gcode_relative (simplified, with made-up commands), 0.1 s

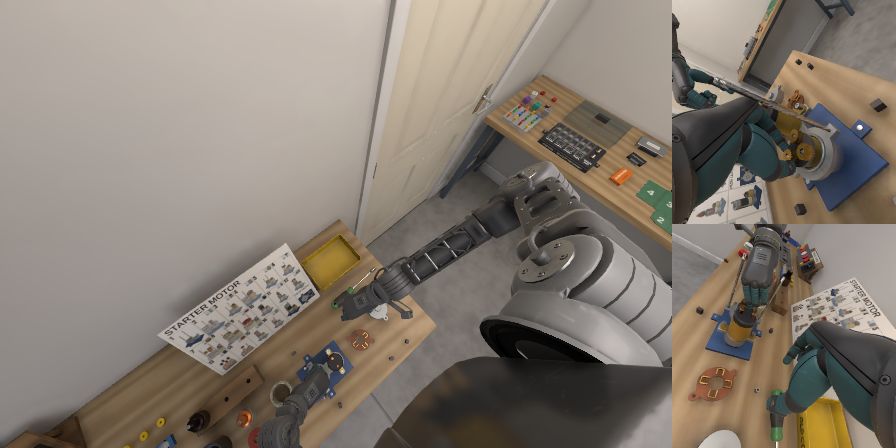R 219 -160 173, 0 0 -100, 46 89 0, 36, tips 15 12 125, 15 81 126, 6 44 74, -10 40 66. L 201 53 99, 33 -14 -93, 27 96 -5, 8, tips 14 -29 124, 16 -60 126, 7 -45 64, -10 -43 58. Base. Camera 200 -46 1026, 28 -32 -90, -75 -66 0

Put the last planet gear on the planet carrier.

T1 G91 G1 X0.0 Y0.0 Z0.0 A0.0 B0.0 C0.0 S35.2
T2 G91 G1 X0.0 Y0.0 Z0.0 A0.0 B0.0 C0.0 S0.0
T2 M100 (thumb) -1.0 5.0 1.4
T2 M100 (index) -0.8 -6.1 1.4
